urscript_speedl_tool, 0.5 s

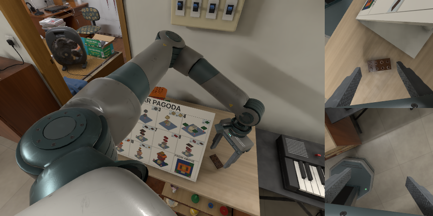R 477 365 -85, 0 100 0, 61 0 -79, 128. L 243 613 326, -12 99 -4, -37 0 93, 83. Base. Head 52 45. Camera 1469, 0 71 71, 100 0 0

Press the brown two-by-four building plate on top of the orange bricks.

speedl(in_tool([0.000, 0.000, 0.000, 0.00, 0.00, 0.00]), a=5) # right
rq_move(0) # right
speedl(in_tool([0.000, 0.000, 0.006, 0.00, 0.00, 0.01]), a=5) # left
rq_move(90) # left
set_base([0.000, 0.000, 0.000])
set_head([0.00, 0.00])
